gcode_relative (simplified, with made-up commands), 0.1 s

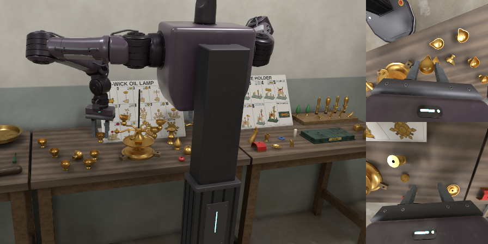R 426 -156 920, 0 0 -100, 10 -100 0, 56. L 339 307 916, 0 1 -100, 42 91 1, 39. Base. Camera -1132 511 1536, 87 -34 -35, -34 -94 6

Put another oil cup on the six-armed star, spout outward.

T2 G91 G1 X0.5 Y-26.6 Z9.0 A-0.2 B0.2 C-1.4 S30.1
